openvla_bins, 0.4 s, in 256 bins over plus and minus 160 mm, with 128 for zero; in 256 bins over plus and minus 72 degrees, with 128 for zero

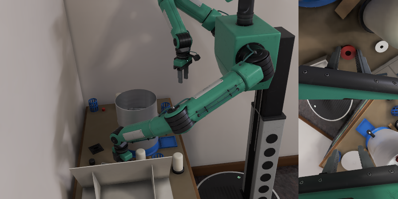R 178 -109 1666, 7 86 51, -59 44 -68, 45. L -127 352 1620, 7 86 51, 64 35 -68, 34. Base. Camera 1150, -6 -86 -51

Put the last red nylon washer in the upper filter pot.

128 128 128 128 128 128 105 126 97 110 128 127 127 58 128 128 128
